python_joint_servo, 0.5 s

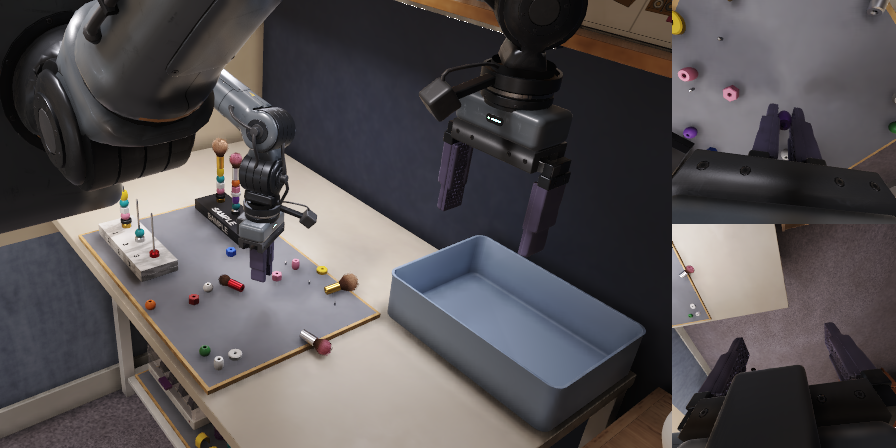R joints 3 132 6 126 -68 38 135, 344 -409 485, 0 0 -100, 0 -100 0, 94. L joints 75 26 -111 90 -62 -14 -87, 441 137 76, 1 -1 -100, -87 -50 0, 16. Torso joints 687. Base. Camera -151 -746 792, 57 66 -49, 78 -62 7
right.servo_j([0.044, 2.300, 0.103, 2.196, -1.191, 0.657, 2.349])
right.gripper.move(0.094)
left.servo_j([1.303, 0.461, -1.934, 1.572, -1.077, -0.242, -1.524])
left.gripper.move(0.016)
torso.move(0.687)
base.move(0.000, 0.000, 0.000)

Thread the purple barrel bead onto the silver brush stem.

right.servo_j([0.043, 2.301, 0.104, 2.196, -1.191, 0.656, 2.350])
left.servo_j([1.425, 0.805, -1.977, 1.897, -1.106, -0.254, -1.565])
left.gripper.move(0.013)
